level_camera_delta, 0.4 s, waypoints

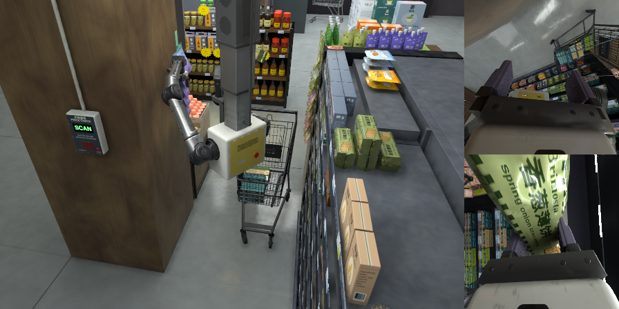R 114 627 2108, 81 13 57, 11 -99 6, 50. L -341 842 2062, 0 100 0, 76 0 65, 94. Base. Camera 2203, 0 55 83, 100 1 0

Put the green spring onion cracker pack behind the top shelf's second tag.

R503470490501500499497 L500500500 B500500500
